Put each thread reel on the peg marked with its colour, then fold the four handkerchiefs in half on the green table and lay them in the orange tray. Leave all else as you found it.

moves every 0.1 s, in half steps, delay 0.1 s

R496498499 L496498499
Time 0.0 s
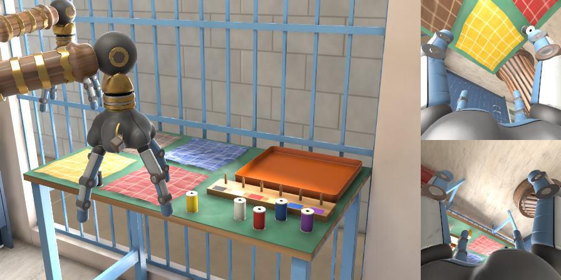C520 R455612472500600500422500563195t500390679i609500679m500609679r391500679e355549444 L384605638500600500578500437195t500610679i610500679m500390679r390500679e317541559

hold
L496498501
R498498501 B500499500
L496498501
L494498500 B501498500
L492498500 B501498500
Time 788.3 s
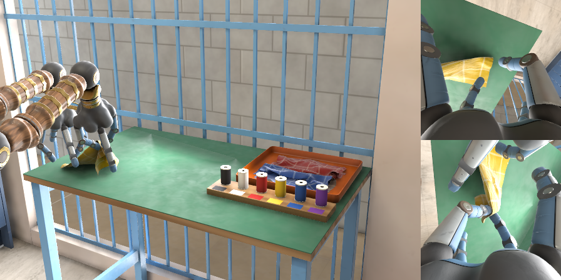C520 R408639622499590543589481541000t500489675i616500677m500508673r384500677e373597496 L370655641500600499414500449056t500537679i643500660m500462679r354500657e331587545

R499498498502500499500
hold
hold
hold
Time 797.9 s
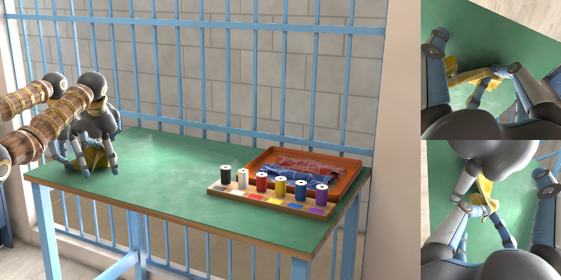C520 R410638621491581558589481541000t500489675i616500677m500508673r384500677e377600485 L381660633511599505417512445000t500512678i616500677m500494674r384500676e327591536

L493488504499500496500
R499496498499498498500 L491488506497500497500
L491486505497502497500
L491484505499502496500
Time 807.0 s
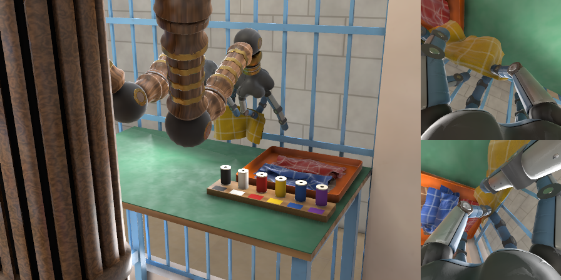C520 R540619639515590542570460559000t500489675i616500677m500508673r384500677e485592521 L505619660532592521426539444000t500512678i616500677m500494674r384500677e444585553

R546492485501500498500 L543490484e523486492
R548494485 L545494484502500499500e525484493
R547496483 L547496483502500499500e522486496
R547498483 L547498483e520486499
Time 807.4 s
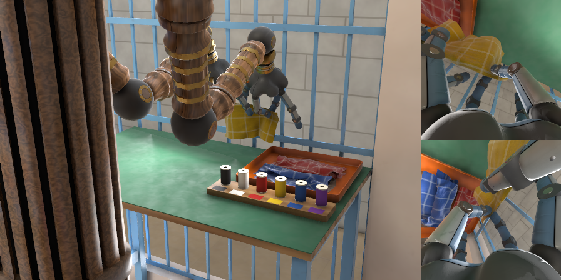C520 R551618636516589542570459559000t500489675i616500677m500508673r384500677e489591522 L516618657532592523427540445000t500512678i616500677m500494674r384500677e449583551

R547498483 L547498483e520486499
R547498483502500499500 L547498483e522484498
R547498483 L547498483501500498500
R547498483 L547498483
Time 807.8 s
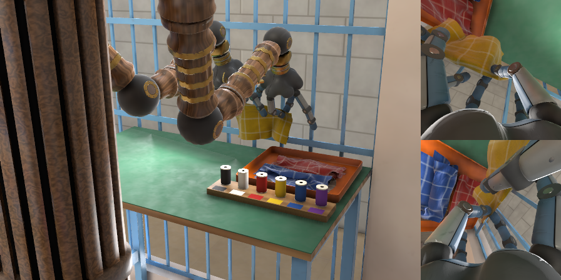C520 R562618633516589543570459559000t500489675i616500677m500508673r384500677e492591523 L527618654533592523427540445000t500512678i616500677m500494674r384500677e453580550

R545498484 L547498483
R545498484 L547498483
R547498483 L545498482
R547498483501502498500 L545498484
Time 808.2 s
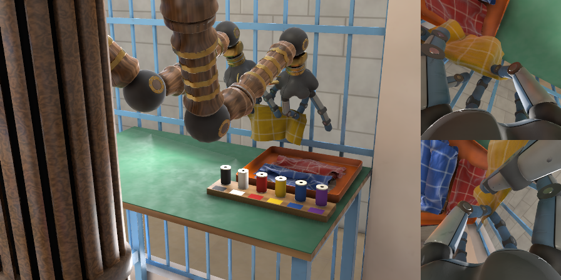C520 R574618629516589543570459559000t500489675i616500677m500508673r384500677e497590524 L540618650533592523427540445000t500512678i616500677m500494674r384500677e457577550

R547498483 L547496483502500499500
R545500484 L545498484
R543500484e517488518 L541500485e525476501
R540500487 L538502488
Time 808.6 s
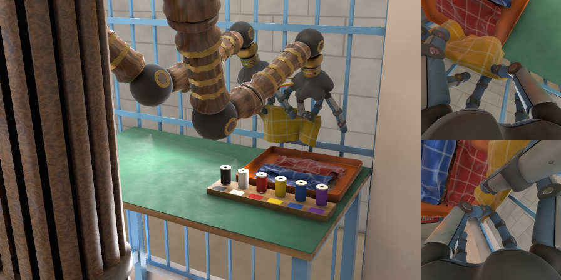C520 R584619626517589544570458558000t500489675i616500677m500508673r384500677e500588526 L549619647533592524427540445000t500512678i616500677m500494674r384500677e462573549

R534504489 L534504489
R530508490 L530506490
R527508493500500500500 L526508491
R523510494 L523510494
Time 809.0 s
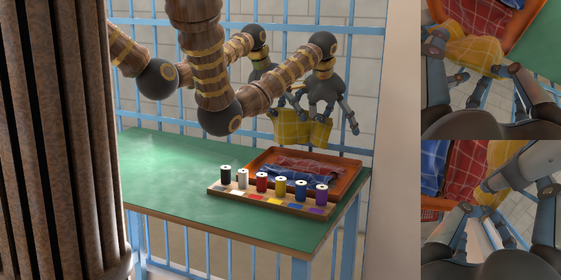C520 R592621624516589544570459558000t500489675i616500677m500508673r384500677e504587527 L557621645533591524427540445000t500512678i616500677m500494674r384500677e465569550

R523510492 L521510494
R523510492498500501500 L521510492498500501500
R517508495 L519510493
R515506496 L515508496
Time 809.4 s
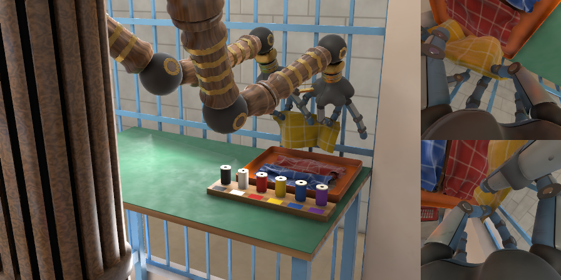C520 R597624623516589543570460559000t500489675i616500677m500508673r384500677e507586528 L562624644532592523427539445000t500512678i616500677m500494674r384500677e467566552

R511504495 L509504495
R505502496 L505502496
hold
R498498499
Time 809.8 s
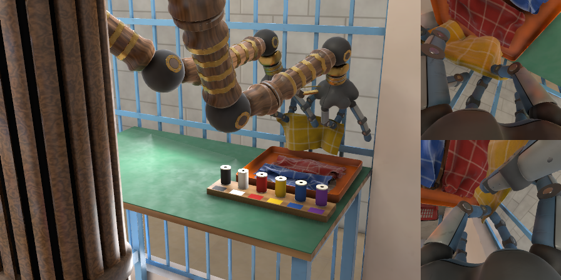C520 R599625622516589543570459559000t500489675i616500677m500508673r384500677e508585528 L564625643532592523427539445000t500512678i616500677m500494674r384500677e468565552

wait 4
R496498499
hold
hold
L496498501
hold
